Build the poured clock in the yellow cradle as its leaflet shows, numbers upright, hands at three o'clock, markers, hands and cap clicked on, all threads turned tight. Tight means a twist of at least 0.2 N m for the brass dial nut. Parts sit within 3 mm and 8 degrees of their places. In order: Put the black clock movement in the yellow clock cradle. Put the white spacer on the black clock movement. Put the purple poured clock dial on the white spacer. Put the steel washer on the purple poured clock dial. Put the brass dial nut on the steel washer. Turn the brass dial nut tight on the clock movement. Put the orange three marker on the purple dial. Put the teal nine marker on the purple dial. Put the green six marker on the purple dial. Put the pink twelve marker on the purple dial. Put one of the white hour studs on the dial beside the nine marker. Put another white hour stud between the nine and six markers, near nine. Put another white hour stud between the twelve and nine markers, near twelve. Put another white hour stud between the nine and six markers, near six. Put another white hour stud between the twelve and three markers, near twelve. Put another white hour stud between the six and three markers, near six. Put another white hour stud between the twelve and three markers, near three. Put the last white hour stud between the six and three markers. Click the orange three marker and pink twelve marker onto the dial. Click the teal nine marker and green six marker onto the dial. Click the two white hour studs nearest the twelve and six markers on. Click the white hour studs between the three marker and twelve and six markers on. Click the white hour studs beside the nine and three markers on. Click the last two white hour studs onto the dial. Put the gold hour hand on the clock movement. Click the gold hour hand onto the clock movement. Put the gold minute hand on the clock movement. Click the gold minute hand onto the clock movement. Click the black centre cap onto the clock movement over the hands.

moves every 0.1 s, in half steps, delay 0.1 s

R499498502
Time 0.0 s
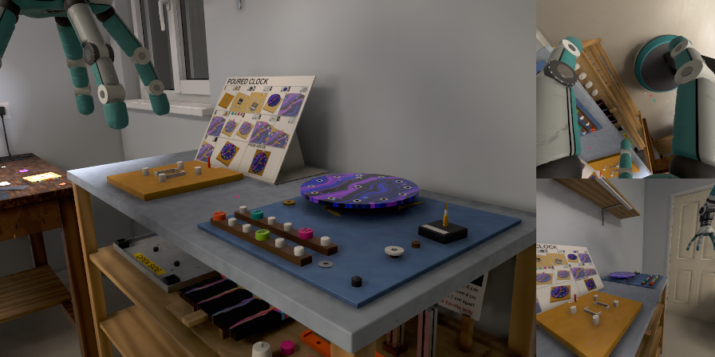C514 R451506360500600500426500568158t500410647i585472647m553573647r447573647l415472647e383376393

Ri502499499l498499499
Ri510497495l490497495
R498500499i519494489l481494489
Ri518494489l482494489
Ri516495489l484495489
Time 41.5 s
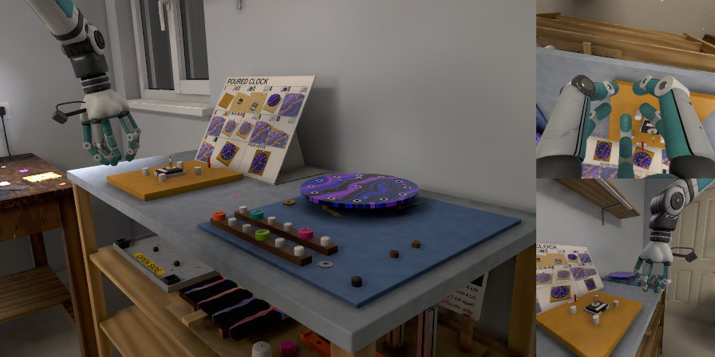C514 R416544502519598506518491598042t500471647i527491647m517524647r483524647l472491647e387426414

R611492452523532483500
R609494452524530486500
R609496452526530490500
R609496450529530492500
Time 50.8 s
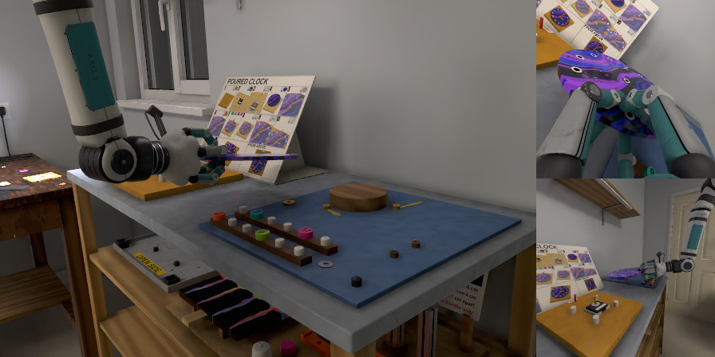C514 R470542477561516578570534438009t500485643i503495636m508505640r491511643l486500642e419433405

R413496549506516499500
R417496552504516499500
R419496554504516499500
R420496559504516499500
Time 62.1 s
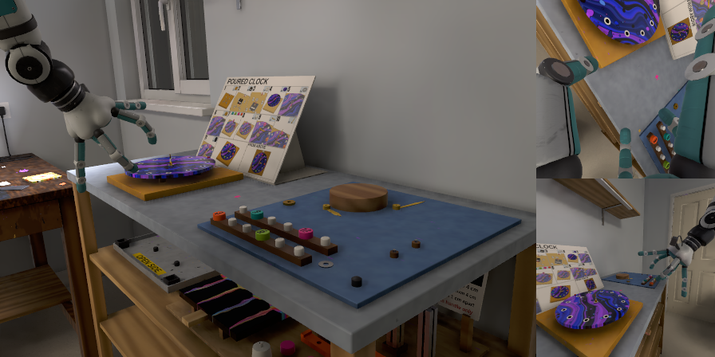C514 R426538480541576551579498438105t500435647i612463630m534547647r465548647l388464630e387404396

R546516386480498511500t500508500m493490498r507491500
R546514384484506514500t500508500m493490494r507491496
R546512386487516518500t500509500m493491490r507490492
R546512386489524521500t500510500m494491488r507491489
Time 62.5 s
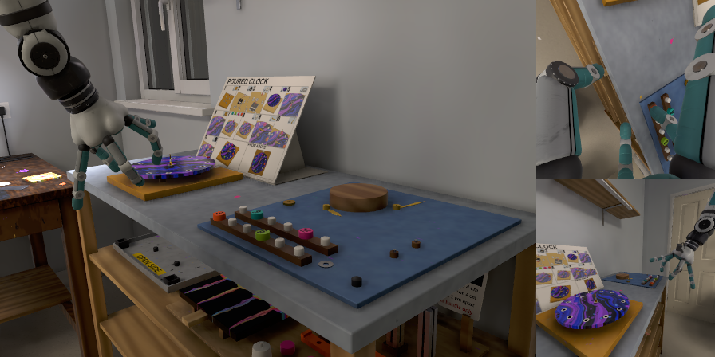C514 R435542455533586540581496442079t500445647i612463630m525535645r473537646l388464630e395398386

R546510384491528521500t500511497m494492491r506491489
R549506382493530521500t500511493m494492496r506492493
R549504382495532521500t500511490m495493499r506492497
R550504384497534522500t500510489m498497500r504495499
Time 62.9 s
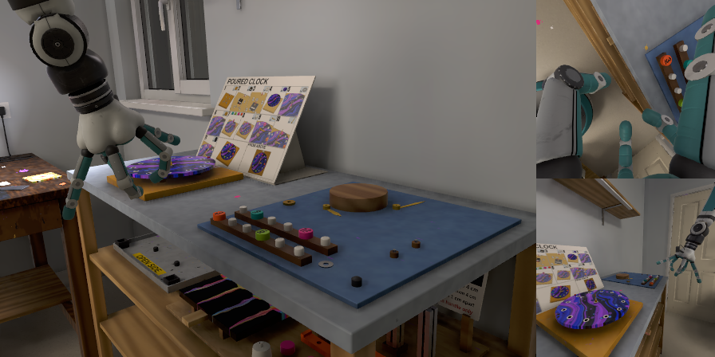C514 R446544429524593528568504427052t500459644i612463630m517524633r482525634l388464630e402395376

R554504385501536522500t500510492m498497499r503496499
R558500385501536520500t500509496
R562496388500526516500t500508499m499498500
R561494390498516514500t500496502m499498499r501498499
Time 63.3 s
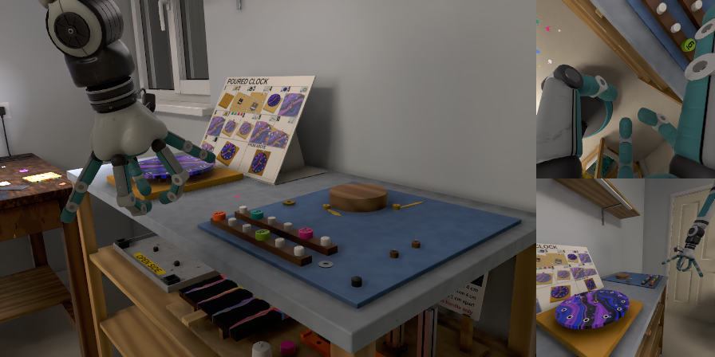C514 R457544404515596523545514412035t500472633i612463630m514520633r486520632l388464630e409393364

R559494390495506509500t500502497i498501502m495494496r505493496l503501503
R557494389489496506500t500503499i500500499m499500500r500500501l499500499
R556494389487490506500m501501501r499501501l499500499
R555494389485490506500
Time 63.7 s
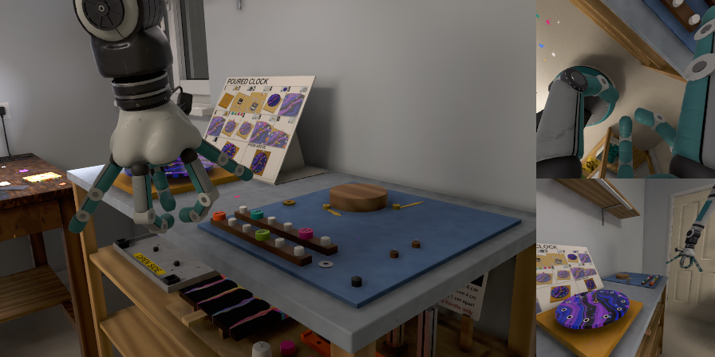C514 R469543383508598520539515409028t500473632i612464630m512516631r489516631l389464630e416394352

R555494389483490503500
R551494391483490503500i501500500
R545492404483490503500i500500501
R536494421485492504500i500500501
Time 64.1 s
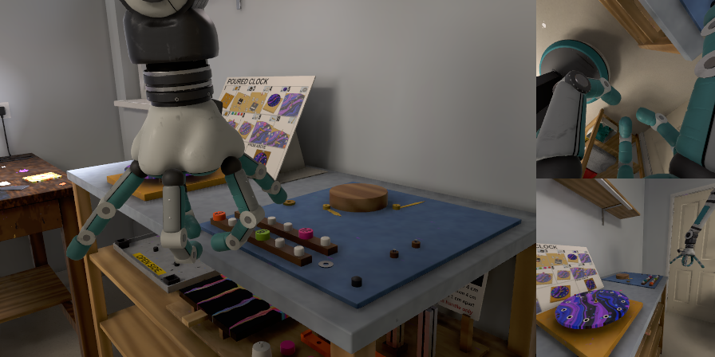C514 R482542355502600509546507412029t500477632i613463629m513518632r487518632l387464629e422396343

R526494447488494502500
R515496470
R506498487
R501498496
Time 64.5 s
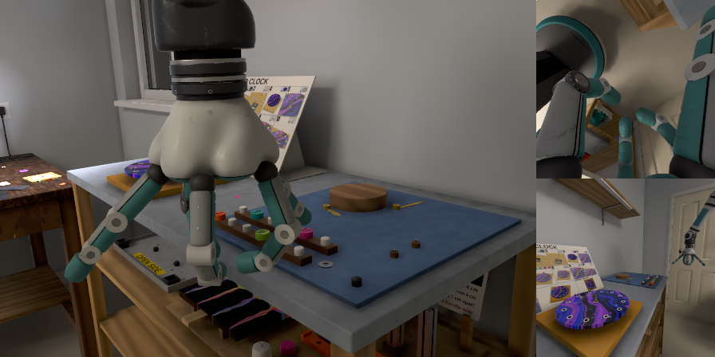C514 R487541342499600501550501414029t500477632i612464630m514518632r487518632l387464629e425398340

hold
hold
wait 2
R498500502
hold
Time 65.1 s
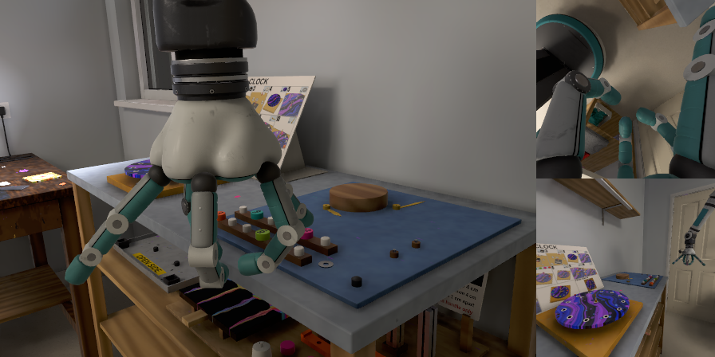C514 R488541341500600501550501414029t500477632i612464630m514518632r487518632l387464629e425398340

hold
hold
B502501500
B508504500
R498498502498500500500 B517509501
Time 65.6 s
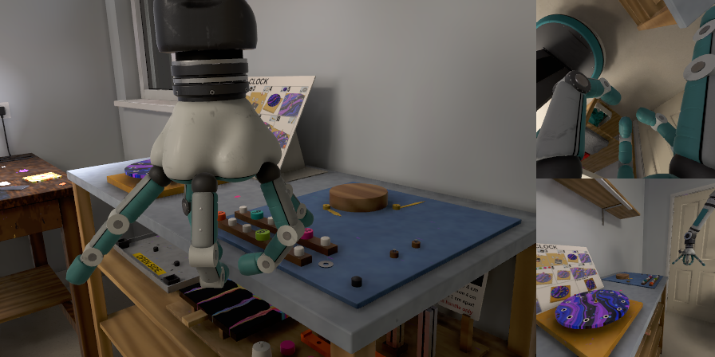C514 R488541342500600501550501414029t500477632i612464630m514518632r487518632l387464629e425398340

R499500504 B527514501
B535518501
B540522501
B544524501
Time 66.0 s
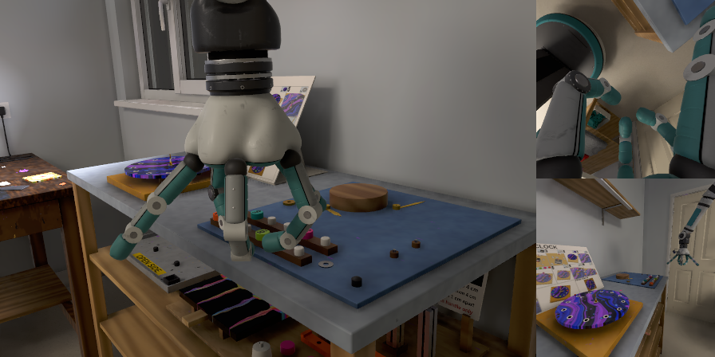C514 R494541355500600500551500414029t500477632i612464630m514518632r487518632l387464629e430398352

B547525500
B549525501
B548525501
B546524501
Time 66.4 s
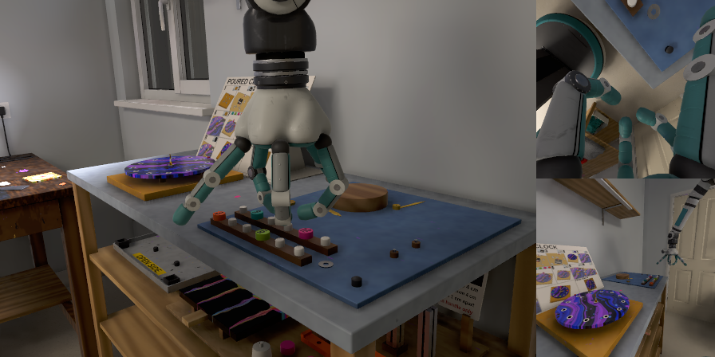C514 R504541378500600500551500414029t500477632i612464630m514518632r487518632l387464629e440398373

B542522501
B536519501
B528516500
B520511500
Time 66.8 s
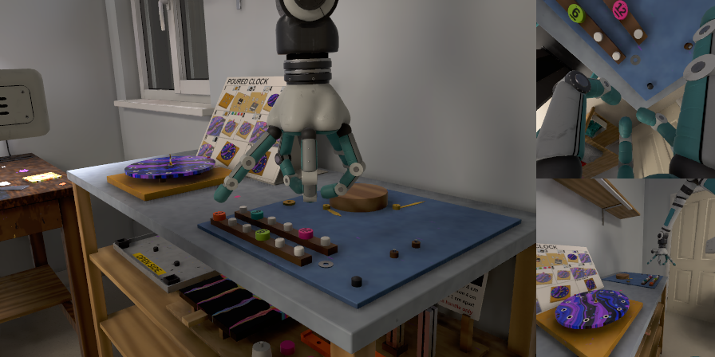C514 R512541397500600500551500414029t500477632i612464630m514518632r487518632l387464629e449398393

B512506500
hold
hold
hold
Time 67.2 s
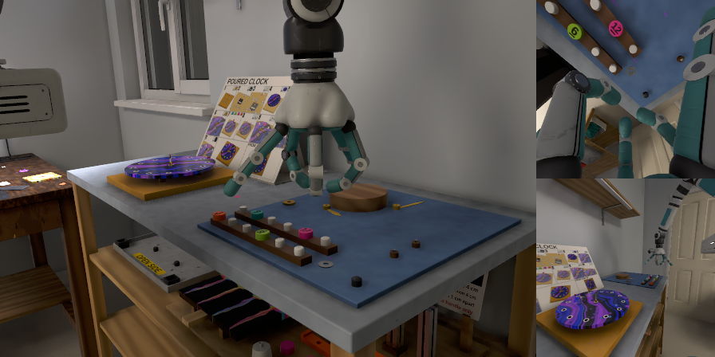C514 R514541401500600500551500414029t500477632i612464630m514518632r487518632l387464629e451398399

hold
hold
R500506500500498500500
R500518500500496500500
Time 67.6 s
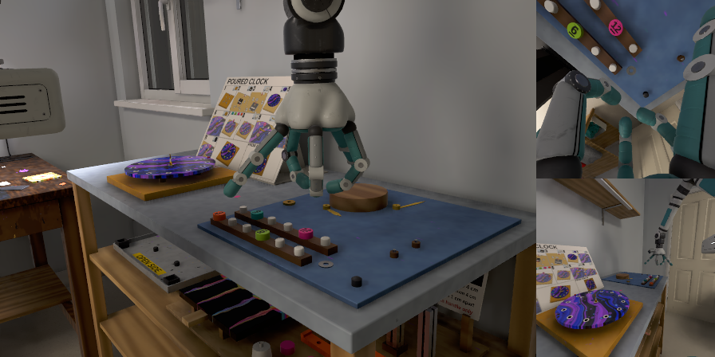C514 R514541401500600500551500414029t500477632i612464630m514518632r487518632l387464629e452398399

R502534500500494500500
R504548501500492500500
R506554503500490498500
R506554503500490498500
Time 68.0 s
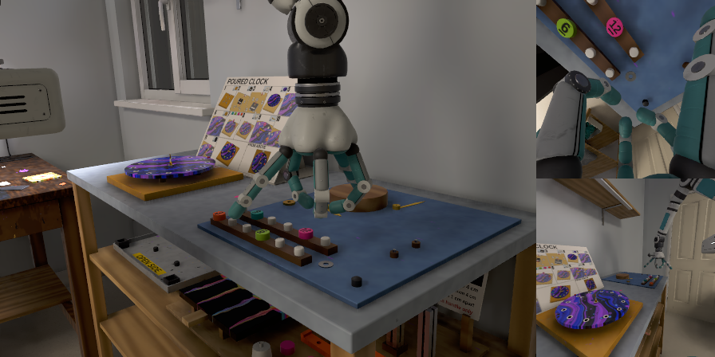C514 R515550401499600500556500417029t500477632i612464630m514518632r487518632l387464629e457403399

R502540500
R500522500500496500500
R498508500
hold
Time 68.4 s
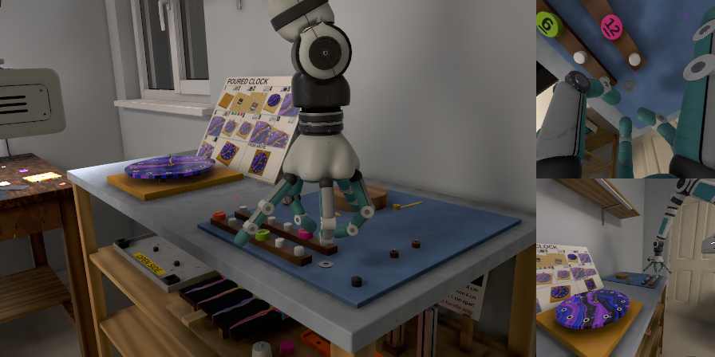C514 R516558402499600500560500420029t500477632i612464630m514518632r487518632l387464629e463408399

hold
R502510502500500498500
R505520505
R505528505
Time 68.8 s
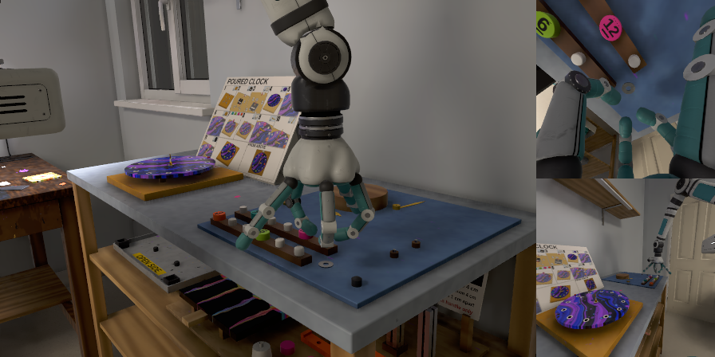C514 R517560402500600500560500420029t500477632i612464630m514518632r487518632l387464629e464409400

R503530505
R500530502
R500528500
R500522500
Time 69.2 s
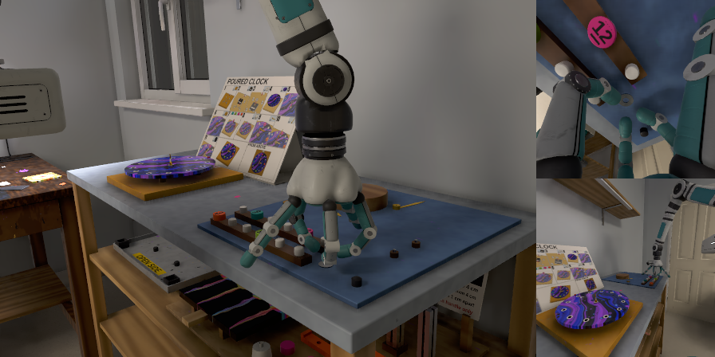C514 R518567403500600500560500420029t500477632i612464630m514518632r487518632l387464629e468414400

R498514500
R498506500
hold
hold
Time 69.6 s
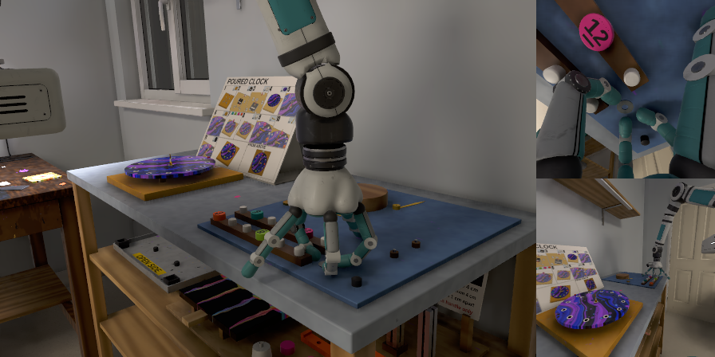C514 R518570403500600500560500420029t500477632i612464630m514518632r487518632l387464629e470417401

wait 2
R498500500
R498502500
R498504500
Rt500503500m498498500r502498500
Rt500504501m497497501r503497501
R496502499502500500500t500504501
Rt500504501m497497501r502497501
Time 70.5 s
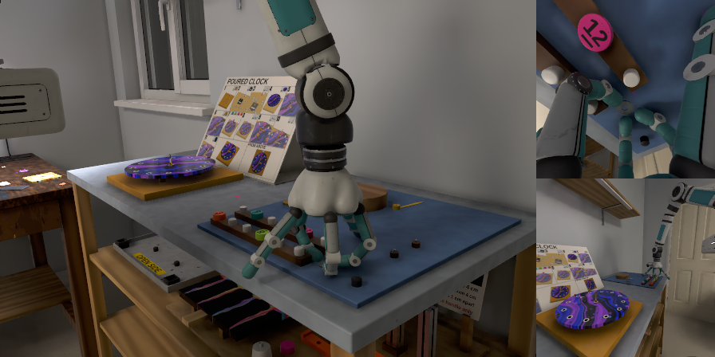C514 R518570403500600500560500420023t500480632i612464630m512516632r488516632l387464629e470417401

Rt500504500m497496500r503496500
Rt500504500m497496500
Rt500504500m497496500r503496500
Rt500501500m500499500r500499500
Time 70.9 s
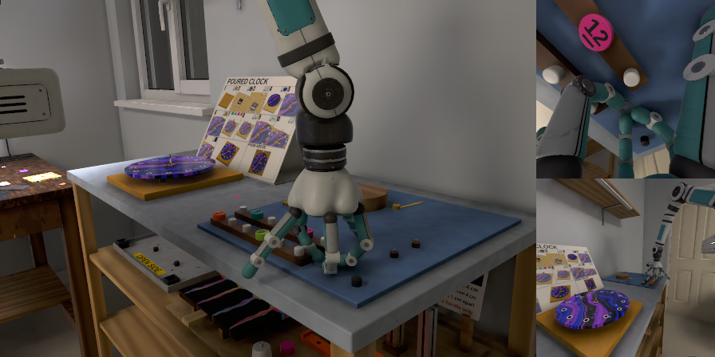C514 R518570403501600501560500420016t500484633i612464630m509513633r491513633l387464629e470417400

Rt500502498i499500501m499498498r501498498l504501503
R496504499t500503497i496501504m498497497r502498497l506502505
Ri494502505l506502505
Ri493502505l506502505
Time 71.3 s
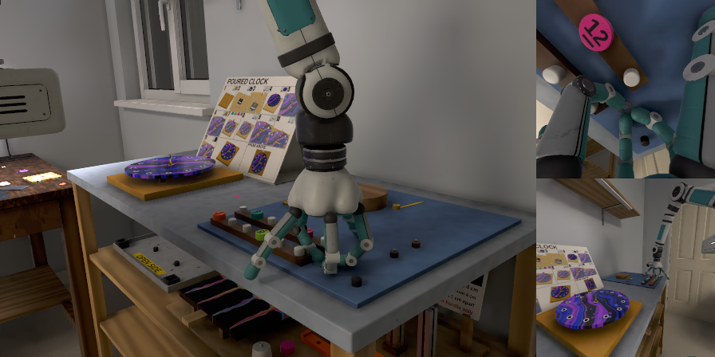C514 R518570403500600501560500420016t500484632i609464632m509513632r491513632l391465632e470417400

Ri494502505l506502505
Ri494502505m499497498l506502504
Rl506502504
R496494499i496501503l507502504
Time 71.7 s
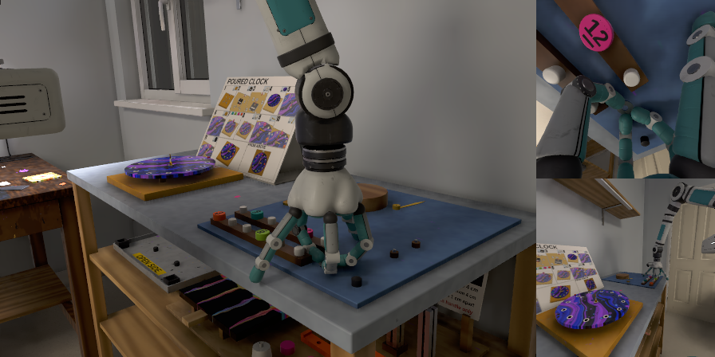C514 R518570403501600501560500420016t500484632i606465635m509513632r491513632l398467638e470417400

R496484499
R488474512l505501503
R476466539
R459468566
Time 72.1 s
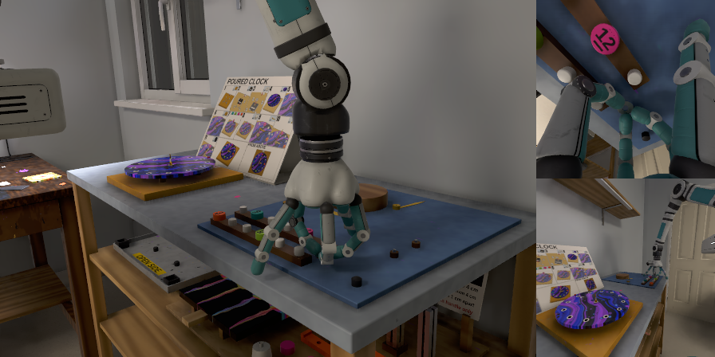C514 R516566405500600501560500420016t500484632i601467639m509513632r491513632l404469641e468415401

R445474588l502501501
R437478599
R437480603
R437484603
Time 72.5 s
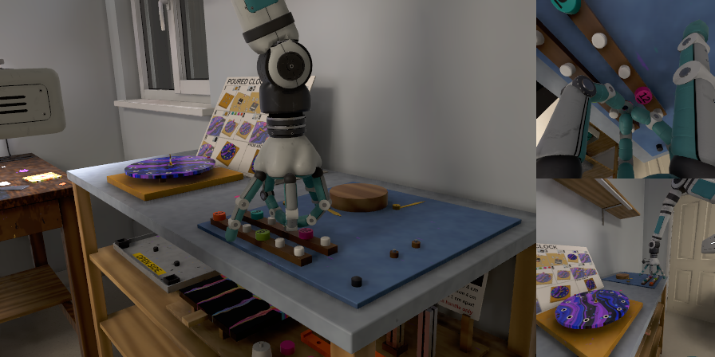C514 R504561425501600500560500420016t500484632i600467640m509513632r491513632l407470643e461408412

R437484601
R437484601
R435484603
R437484603
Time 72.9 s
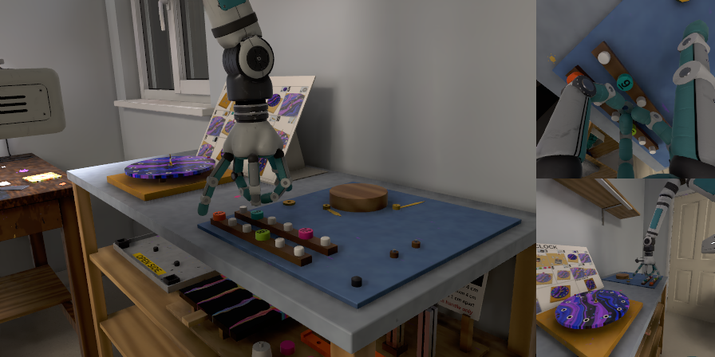C514 R490558449501600500560499420016t500484632i600467640m509513632r491513632l407470643e452404425

R437484601
R437484601
R437484603
R439484604
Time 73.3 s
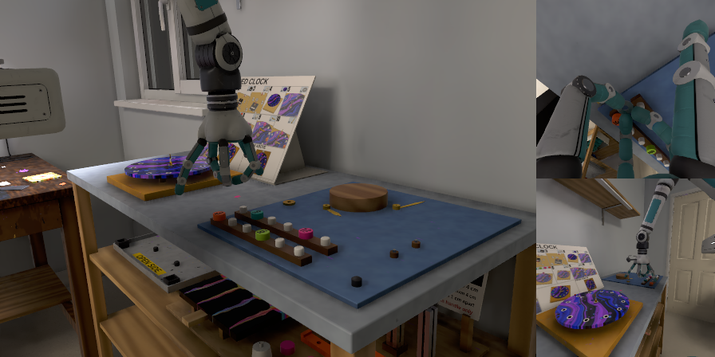C514 R476554472501600500560499420016t500484632i600467640m509513632r491513632l407470643e441402436

R439484602500500502500
R437484601
R437484601
R439484602
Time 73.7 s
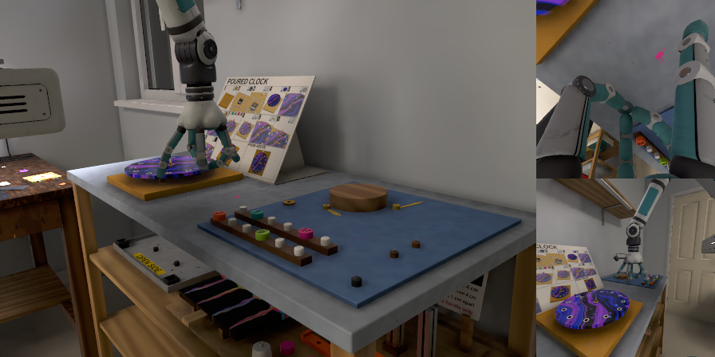C514 R462551495501600499560499420016t500484632i600467640m509513632r491513632l407470643e432404446

R439484602
R437484601
R437482601
R437484599
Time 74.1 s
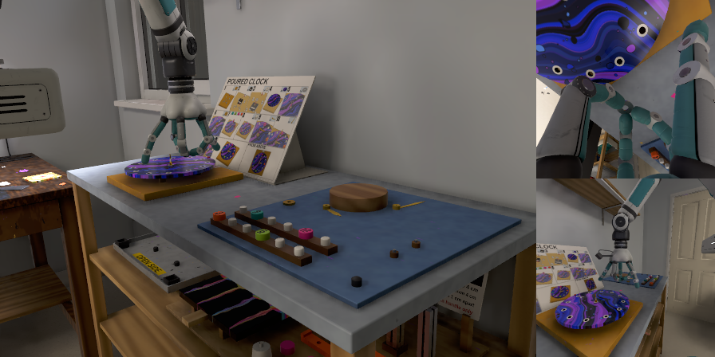C514 R448548519500600499560499420016t500484632i600467640m509513632r491513632l407470643e424408455

R439488600
R443496592
R451506577
R465514553
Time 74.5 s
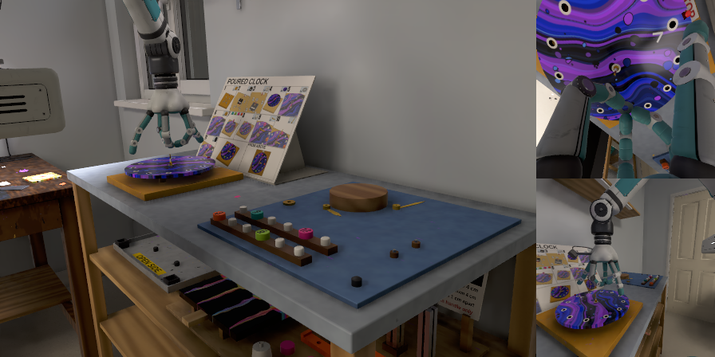C514 R434547540500600499560499420016t500484632i600467640m509513632r491513632l407470643e416415465

R483518528
R495514507
R498506498
hold
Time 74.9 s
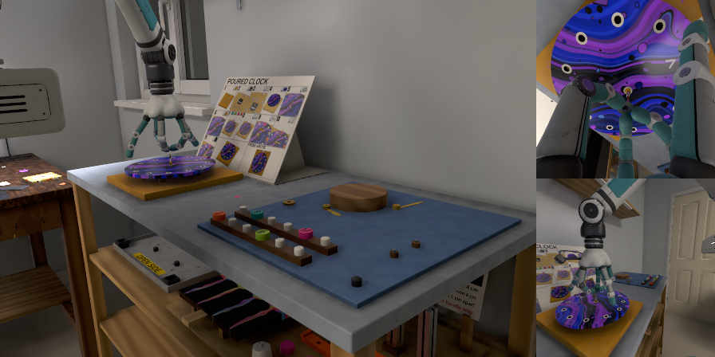C514 R431550546500600499560499420016t500484632i600467640m509513632r491513632l407470643e414422470

hold
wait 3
R503496496
hold
Rm498498498r501498499
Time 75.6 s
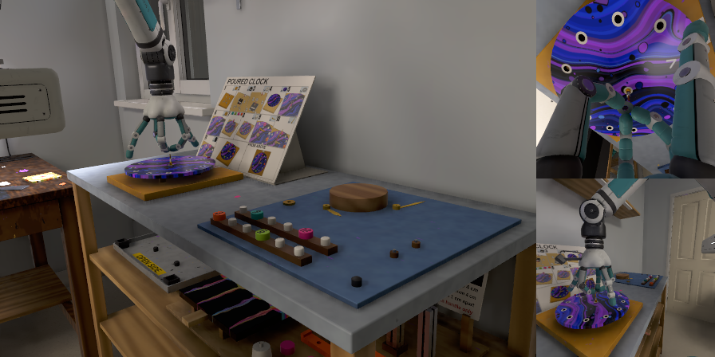C514 R431550546500600500560500420016t500484632i600467640m509513632r491513632l407470643e415422470

R499498496
hold
hold
R502502498
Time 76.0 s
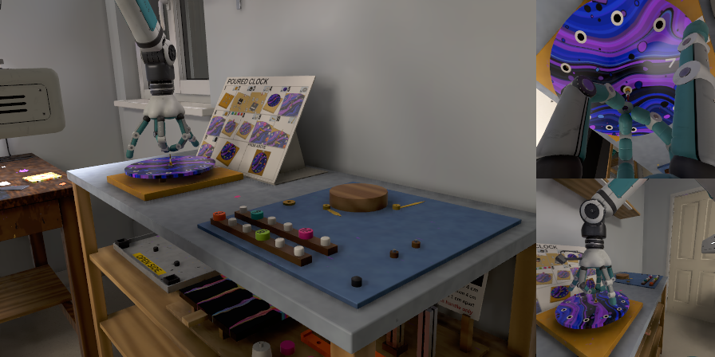C514 R431550546500600500560500420016t500484632i600467640m509513632r490513632l407470643e415421470

R504508501502500500500
R504514501
R502514500
R502514500
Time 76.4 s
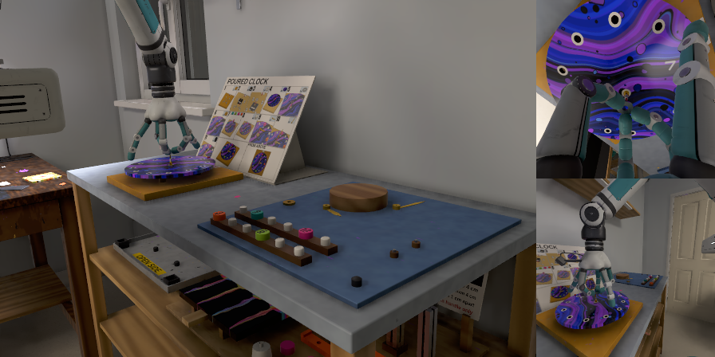C514 R432553546500600500560500420016t500484632i600467640m509513632r490513632l407470643e415423471

R500514498
R499514496
R499512496
R500508498
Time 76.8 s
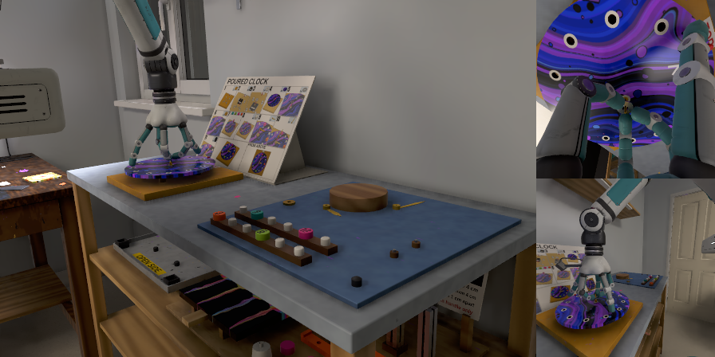C514 R432556547500600500560500420016t500484632i600467640m509513632r490513632l407470643e416425472

R500506498
hold
hold
Rt500502499i501500499m499498499
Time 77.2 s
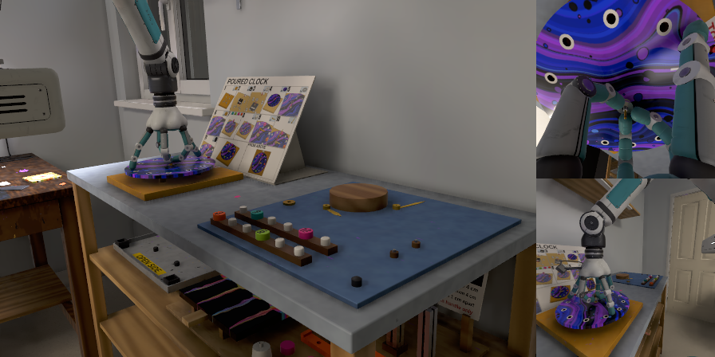C514 R432558547500600500560500420016t500484632i600467640m509513632r490513632l406470643e416426473

Rt500501500i501500500m500499500r501499500
Rt500499500m500501500r500501500
Rr499501500
Rt500498500m501501500
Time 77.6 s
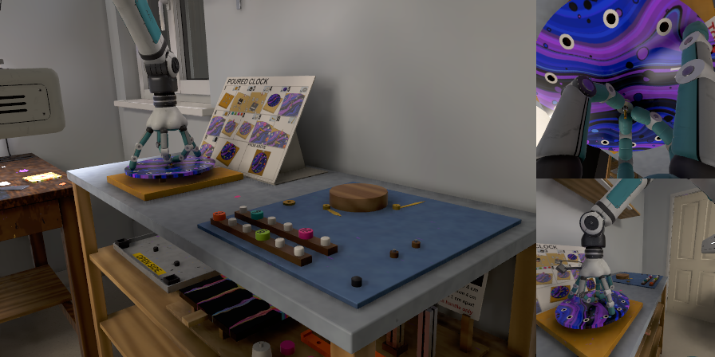C514 R432558547500600500560500420016t500484633i600467640m509513632r491513633l406470643e416426473

Rt500498500i499500501m501502500r499502500
Rt500497500m502503500r498503500
Rt500495500i504499497m503504500r497504500l493498496
Ri507498494m503503500l490497494
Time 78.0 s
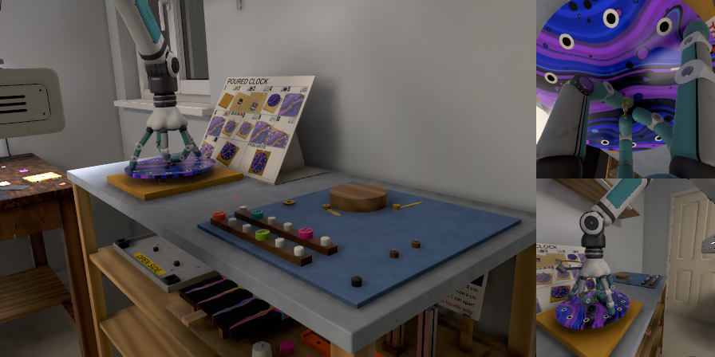C514 R432558547500600500560500420020t500482633i600467640m510515632r489515632l406470643e416426473

Ri509497493l486495491
R498496498i507498494l487495490
R498484498t500497500m503503500r498503500
R503472494i504499497l495498495
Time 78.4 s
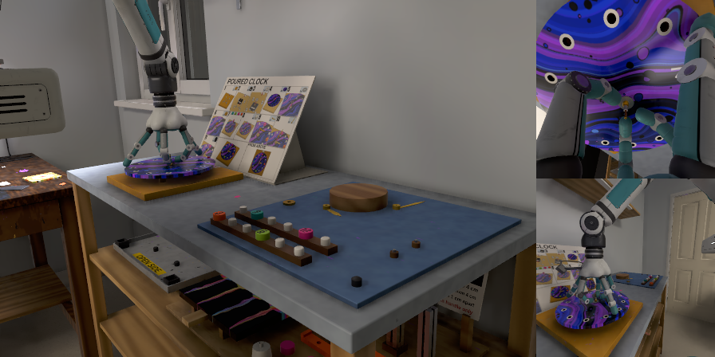C514 R432558547500600500560500420028t500478633i606466636m513518632r487518633l391464633e416426473

R517460482
R534458465
R559472439i504499497
R580490420500502500500i504499497l499500500
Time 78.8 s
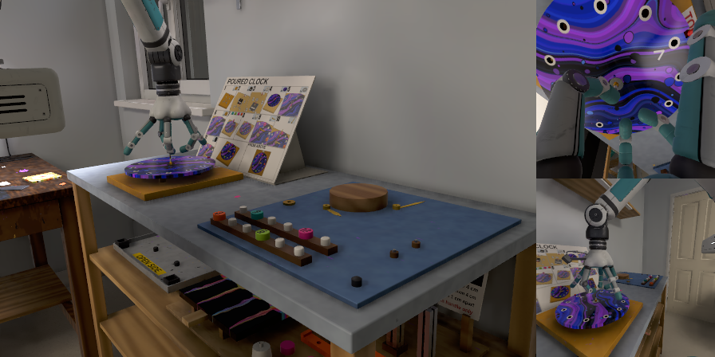C514 R437550541500600501560501420034t500475633i608465634m515520632r485520633l388463629e417420468

R589498411i504499496
R590502409i503499497
R589504411498502500500i503499497
R589504411
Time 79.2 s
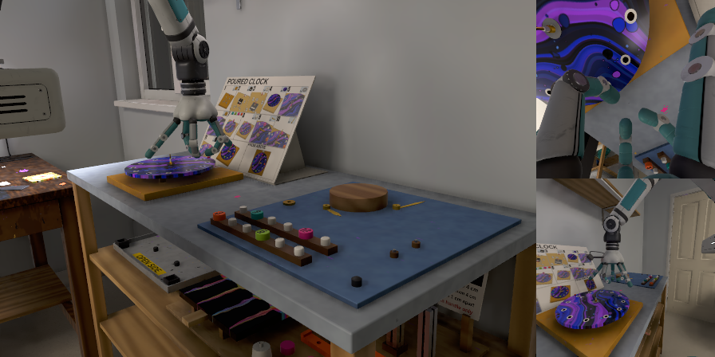C514 R457550522499600501559501419035t500475633i610465632m515521632r485521633l387463629e427413460

R590506409
R589504411i503499497
R589504411
R587506411498502498500
